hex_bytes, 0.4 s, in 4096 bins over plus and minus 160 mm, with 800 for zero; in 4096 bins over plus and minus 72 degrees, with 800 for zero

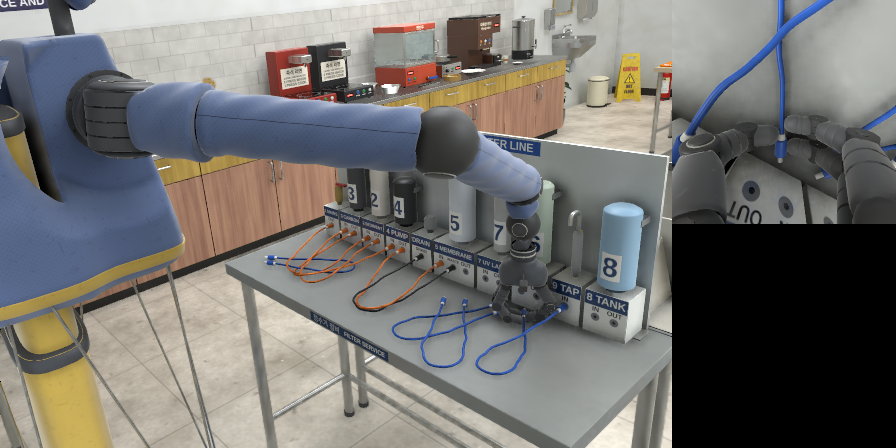R 400 786 1276, 4 100 5, -95 2 32, 7, tips 0 -18 158, 15 10 159, -15 15 160. Camera 788, -3 36 93, 100 8 0

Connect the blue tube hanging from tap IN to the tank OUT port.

82B8247F27EF813808F648008008008007CF800800800800
